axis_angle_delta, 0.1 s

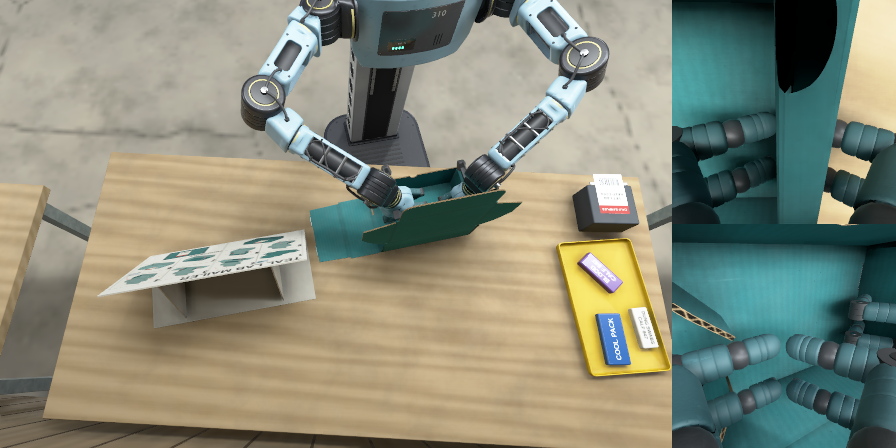R 497 -85 844, 0 48 -88, -1 88 48, 3, tips 19 -10 109, 19 9 109, -19 9 109, -19 -9 110. L 498 72 784, 0 2 -100, -2 100 2, 9, tips 19 13 108, 19 -12 107, -19 -12 107, -19 13 109. Base. Camera 839 -349 1857, -32 6 -95, 19 98 0

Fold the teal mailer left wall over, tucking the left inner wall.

right position: 0.4 -1.2 2.1; rotation: 0.47 0.00 0.88 0.9; gripper: 0.5; thumb: -0.1 -0.3 0.0; index: 0.0 0.3 0.0; middle: 0.0 0.3 0.0; ring: 0.0 -0.4 0.0
left position: 0.0 -0.1 0.0; rotation: -0.97 0.24 0.00 1.0; gripper: 0.8; thumb: 0.0 0.2 0.0; index: 0.0 0.3 0.2; middle: 0.0 0.3 0.2; ring: 0.0 0.2 0.1
